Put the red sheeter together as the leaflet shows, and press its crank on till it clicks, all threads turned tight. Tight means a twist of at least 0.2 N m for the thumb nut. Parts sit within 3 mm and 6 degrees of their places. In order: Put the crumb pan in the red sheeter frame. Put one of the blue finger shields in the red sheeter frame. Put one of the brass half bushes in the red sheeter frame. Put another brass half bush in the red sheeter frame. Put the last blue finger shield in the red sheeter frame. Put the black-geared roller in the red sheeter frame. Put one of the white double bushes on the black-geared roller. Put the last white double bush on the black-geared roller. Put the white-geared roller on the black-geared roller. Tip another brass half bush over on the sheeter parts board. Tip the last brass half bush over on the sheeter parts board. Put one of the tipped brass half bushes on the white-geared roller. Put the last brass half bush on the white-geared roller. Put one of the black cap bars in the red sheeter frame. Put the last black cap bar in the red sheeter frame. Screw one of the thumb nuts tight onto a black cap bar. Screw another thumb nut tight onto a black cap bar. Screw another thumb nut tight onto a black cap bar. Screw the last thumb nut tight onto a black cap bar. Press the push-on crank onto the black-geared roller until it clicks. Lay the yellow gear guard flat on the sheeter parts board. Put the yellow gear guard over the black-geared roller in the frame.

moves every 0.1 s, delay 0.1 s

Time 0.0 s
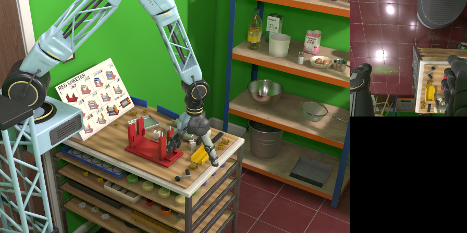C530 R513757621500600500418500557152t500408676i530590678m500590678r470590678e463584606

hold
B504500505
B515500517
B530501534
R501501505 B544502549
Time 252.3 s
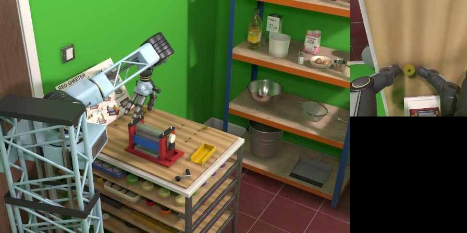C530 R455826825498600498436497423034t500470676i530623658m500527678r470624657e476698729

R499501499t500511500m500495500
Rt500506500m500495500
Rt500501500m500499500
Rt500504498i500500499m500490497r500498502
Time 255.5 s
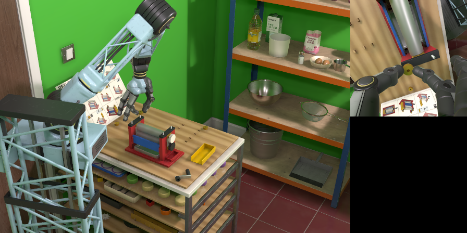C530 R454784750497600498416497446017t500478675i530595676m500519678r470595676e478639667

R498502501499497501500
R498504501498493502500
R499505501
R500505501
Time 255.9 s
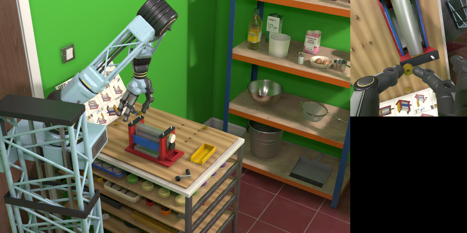C530 R453785750495600496419494441017t500478675i530595676m500519678r470595676e480640668

R499505501
R499504501
R500503500
hold
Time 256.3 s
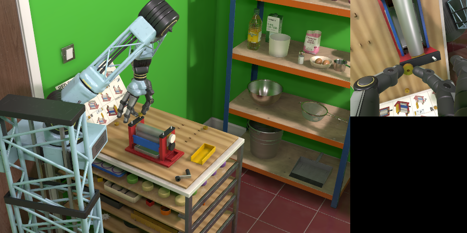C530 R453787751495600496419494441017t500478675i530595676m500519678r470595676e481642669

hold
hold
R500501500502500500500
R500503499503500501500
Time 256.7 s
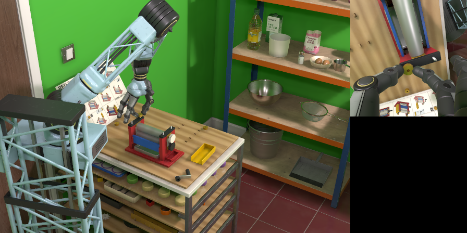C530 R453788751495600496419494441017t500478675i530595676m500519678r470595676e481642669

hold
hold
hold
R499501500500511500500
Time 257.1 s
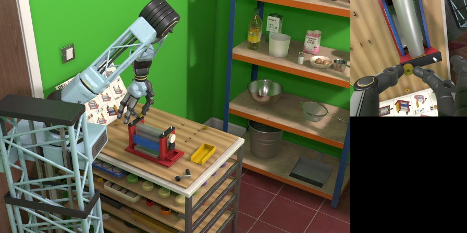C530 R453788750494600499419495441017t500478675i530595676m500519678r470595676e482642668

R500501500500524500500t500512496m500480492
R499501500500538500500
R499501500500546500500t500511496m500481492
R500501500500550500500e474480512
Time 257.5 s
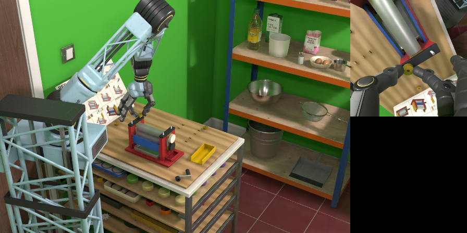C530 R453788750494600501403495474017t500478675i530595676m500518678r470595676e477638669

R500501500500551500500m500482493
R500500500500551500500
R500500500500551500500
R499501500500551500500e469483518
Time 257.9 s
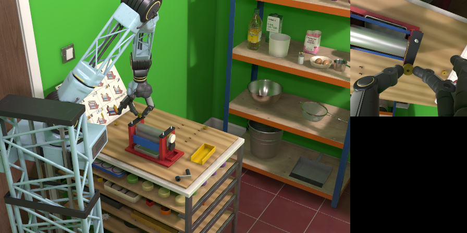C530 R453788750496600505410494543017t500478675i530595676m500518678r470595676e466630674

R499501500500551500500
R499501500500551500500
R499500500499551500500
R499500500499552500500
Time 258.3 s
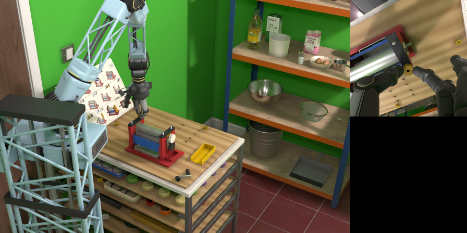C530 R453788750500600506461494592017t500478675i530595676m500518678r470594676e453623681

R499501500500552499500e470492519
R499500500500553499500
R499500500500553500500
R499500501500553500500
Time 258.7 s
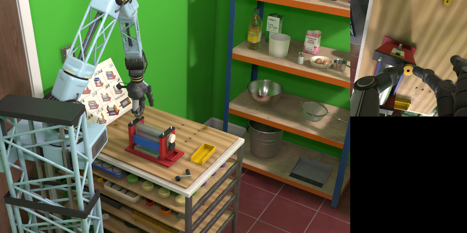C530 R453788750504600505533495594017t500478675i530595676m500518678r470594676e441620689

R499500500500554500500
R499500501499556499500
R499501501499557500500
R499500501500558500500
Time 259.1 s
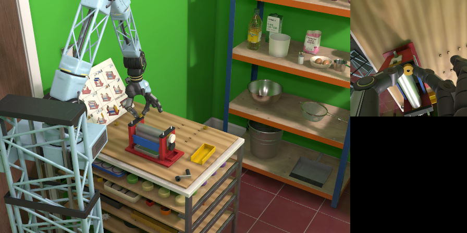C530 R453788750506600500589495545017t500478675i530595676m500518678r470594676e430618696

R499500501500559500500e480502515
R499500501499560499500
R499501501499561500500
R499500501500561500500e483503514
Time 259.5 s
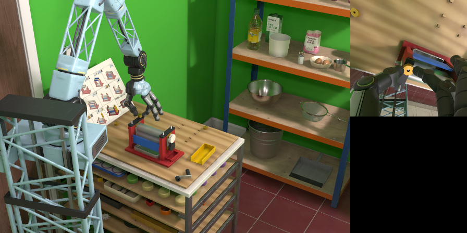C530 R453788750504600496593495464018t500478675i530595676m500519678r470594676e421619702

R499500501500561500500
R499500501500561500500
R499500501499561500500e485504512
R499500501499560500500t500510497
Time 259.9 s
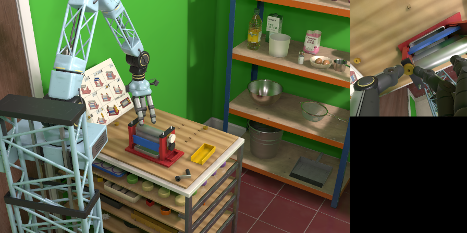C530 R453788750499600495533495406018t500478675i530595676m500519678r470594676e415620707

R500501501500560500500
R499500501500548500500
R499500501500526500500
hold
